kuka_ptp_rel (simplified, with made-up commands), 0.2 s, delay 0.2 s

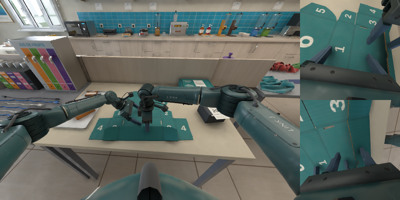R joints 82 10 -96 80 -94 82 -19, 456 13 41, -4 0 -100, -100 -1 4, 61. L joints 67 32 -85 69 120 -53 -72, 539 62 18, 0 -73 -69, -100 0 0, 107. Torso joints 364. Base. Head 0 40. Camera 108 -1 502, 77 0 -64, 0 -100 0

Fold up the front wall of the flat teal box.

R: PTP_REL {A1 -0.31, A2 -0.19, A3 -0.16, A4 -0.62, A5 -0.16, A6 -0.30, A7 -0.37}
R: GRIP(57.8)
